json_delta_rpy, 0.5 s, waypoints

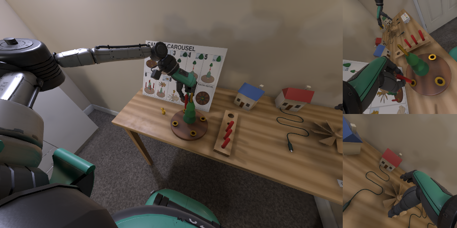R 583 -419 132, 0 -1 -100, 100 0 0, 96, tips 15 -12 123, 21 106 124, 4 107 125, -13 107 122, -28 104 102. L 519 136 118, 2 -4 -100, -17 98 -5, 3, tips 16 -33 124, 17 -56 126, 6 -45 63, -10 -43 55, -22 -42 51. Base. Head 23 42. Camera 138 33 474, 58 29 -76, 38 -92 -6

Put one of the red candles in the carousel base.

{"right": {"position": {"x": 0.2, "y": -0.4, "z": -0.2}, "thumb": {"thumb_x": -0.1, "thumb_y": 0.3, "thumb_z": 0.1}, "index": {"index_x": 0.0, "index_y": -0.1, "index_z": 0.0}, "middle": {"middle_x": -0.2, "middle_y": -0.3, "middle_z": -0.3}, "ring": {"ring_x": -0.1, "ring_y": 0.2, "ring_z": 0.0}}, "left": {"position": {"x": 0.9, "y": 1.1, "z": -7.7}, "rotation": {"roll": 0.2, "pitch": 0.1, "yaw": 0.0}, "grip": 0.00, "thumb": {"thumb_x": 2.1, "thumb_y": -15.9, "thumb_z": -5.1}, "index": {"index_x": 1.8, "index_y": 16.0, "index_z": -6.2}, "middle": {"middle_x": 0.0, "middle_y": 0.0, "middle_z": -0.1}, "ring": {"ring_x": -0.1, "ring_y": -0.2, "ring_z": -0.2}, "little": {"little_x": 0.6, "little_y": 0.8, "little_z": -0.4}}, "base": {"forward": 0.1, "left": -0.6, "turn_left": 0.0}}
